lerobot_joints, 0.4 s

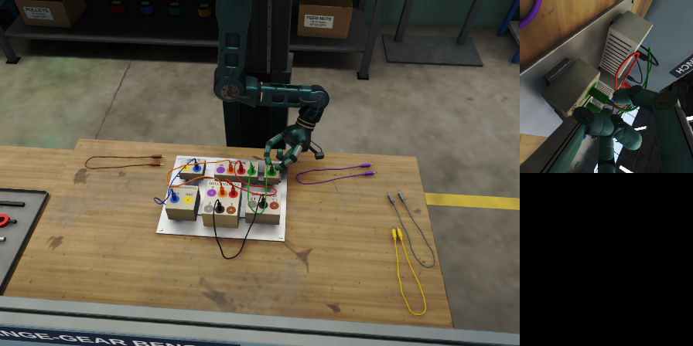R joints -100 -14 97 -24 -104 132, 211 96 914, 79 -52 -31, 25 -19 95, 28, tips 0 30 107, 16 9 147, -16 9 148. Torso joints 825. Base. Camera 1019 159 1866, -63 -8 -77, -13 99 0
{"j1.pos": -99.8, "j2.pos": -14.1, "j3.pos": 97.2, "j4.pos": -24.2, "j5.pos": -104.1, "j6.pos": 132.5, "grip.pos": 19, "thumb_x.pos": 0.0, "thumb_y.pos": 29.5, "thumb_z.pos": 107.0, "index_x.pos": 15.9, "index_y.pos": 9.2, "index_z.pos": 147.5, "middle_x.pos": -16.4, "middle_y.pos": 9.4, "middle_z.pos": 147.9, "t1.pos": 824.6, "forward.pos": 0.0, "left.pos": 0.0, "turn_left.pos": 0.0}

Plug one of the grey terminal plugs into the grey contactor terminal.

{"j1.pos": -99.8, "j2.pos": -14.1, "j3.pos": 97.2, "j4.pos": -24.1, "j5.pos": -104.1, "j6.pos": 132.5, "grip.pos": 17, "thumb_x.pos": 0.0, "thumb_y.pos": 29.5, "thumb_z.pos": 104.9, "index_x.pos": 14.1, "index_y.pos": 8.3, "index_z.pos": 152.7, "middle_x.pos": -13.8, "middle_y.pos": 8.2, "middle_z.pos": 151.8, "t1.pos": 824.7, "forward.pos": -0.2, "left.pos": 0.0, "turn_left.pos": 0.0}
